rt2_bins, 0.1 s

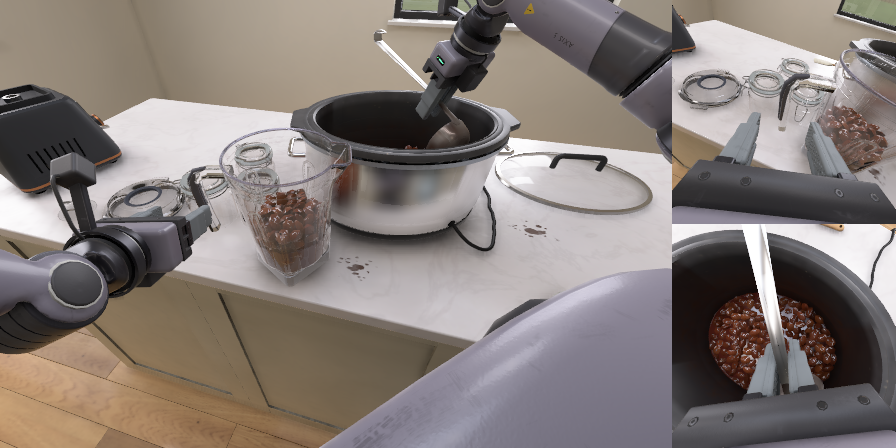R 539 -479 222, 43 1 -90, 2 -100 0, 16. L 520 -10 163, 80 -46 -39, -49 -87 2, 58. Camera 132 -42 439, 65 -37 -67, -50 -87 0

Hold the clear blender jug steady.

0 128 128 127 128 128 128 255 128 128 128 128 128 128 97
